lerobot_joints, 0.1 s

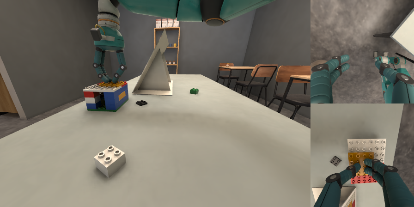R joints 113 45 -62 77 88 -96 -5, 598 -71 95, -1 8 -100, 47 88 7, 7, tips 0 -12 146, 12 12 147, -12 12 146. L joints 136 125 -83 132 -66 100 -52, 328 391 196, 0 0 -100, 0 -100 0, 60, tips 0 39 145, 12 -38 147, -12 -38 147. Torso joints 310. Base. Camera 169 -39 152, 85 -39 -34, -42 -91 0
{"right_j1.pos": 112.6, "right_j2.pos": 44.8, "right_j3.pos": -61.6, "right_j4.pos": 76.8, "right_j5.pos": 88.1, "right_j6.pos": -96.1, "right_j7.pos": -5.3, "right_grip.pos": 5, "right_thumb_x.pos": 0.0, "right_thumb_y.pos": -12.2, "right_thumb_z.pos": 146.0, "right_index_x.pos": 11.5, "right_index_y.pos": 12.0, "right_index_z.pos": 147.0, "right_middle_x.pos": -11.5, "right_middle_y.pos": 11.6, "right_middle_z.pos": 146.4, "left_j1.pos": 136.1, "left_j2.pos": 124.6, "left_j3.pos": -82.8, "left_j4.pos": 131.5, "left_j5.pos": -66.5, "left_j6.pos": 100.3, "left_j7.pos": -52.1, "left_grip.pos": 48, "left_thumb_x.pos": 0.0, "left_thumb_y.pos": 39.3, "left_thumb_z.pos": 145.3, "left_index_x.pos": 11.5, "left_index_y.pos": -38.2, "left_index_z.pos": 146.6, "left_middle_x.pos": -11.5, "left_middle_y.pos": -38.2, "left_middle_z.pos": 146.6, "t1.pos": 309.6, "forward.pos": 0.0, "left.pos": 0.0, "turn_left.pos": 0.0}

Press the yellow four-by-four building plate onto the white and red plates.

{"right_j1.pos": 110.0, "right_j2.pos": 46.2, "right_j3.pos": -62.3, "right_j4.pos": 81.9, "right_j5.pos": 84.7, "right_j6.pos": -92.1, "right_j7.pos": -2.3, "right_grip.pos": 0, "right_thumb_x.pos": 0.0, "right_thumb_y.pos": 17.1, "right_thumb_z.pos": 129.9, "right_index_x.pos": 11.5, "right_index_y.pos": -9.8, "right_index_z.pos": 136.4, "right_middle_x.pos": -11.5, "right_middle_y.pos": -11.5, "right_middle_z.pos": 136.0, "left_j1.pos": 136.1, "left_j2.pos": 124.1, "left_j3.pos": -82.9, "left_j4.pos": 131.0, "left_j5.pos": -66.5, "left_j6.pos": 100.3, "left_j7.pos": -52.1, "left_grip.pos": 48, "left_thumb_x.pos": 0.0, "left_thumb_y.pos": 39.1, "left_thumb_z.pos": 145.4, "left_index_x.pos": 11.5, "left_index_y.pos": -38.9, "left_index_z.pos": 146.5, "left_middle_x.pos": -11.5, "left_middle_y.pos": -38.9, "left_middle_z.pos": 146.5, "t1.pos": 308.8, "forward.pos": 0.0, "left.pos": 0.0, "turn_left.pos": 0.0}
